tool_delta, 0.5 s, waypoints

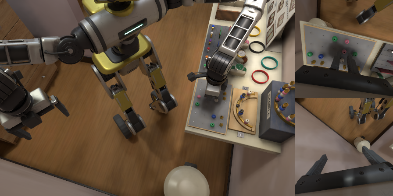R -340 541 222, 0 100 0, 82 0 57, 110. L 185 765 414, 0 100 0, 29 0 96, 21. Base. Camera 812, -8 88 47, 100 9 0

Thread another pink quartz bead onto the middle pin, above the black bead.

L503500508500500500500 B500500500
